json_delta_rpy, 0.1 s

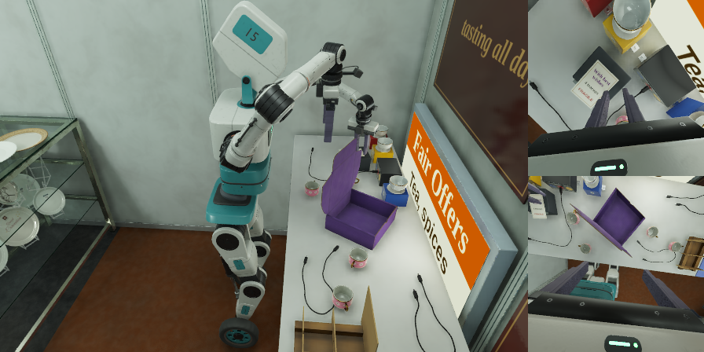R 353 -119 439, 0 0 -100, 0 -100 0, 128. L 551 284 119, 7 11 -99, 86 -51 1, 32. Base. Camera 272 -1260 1030, -10 81 -57, 99 11 -3

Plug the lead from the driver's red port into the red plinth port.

{"left": {"position": {"x": -8.5, "y": 7.0, "z": 0.8}, "rotation": {"roll": 0.0, "pitch": -1.1, "yaw": 7.3}}}
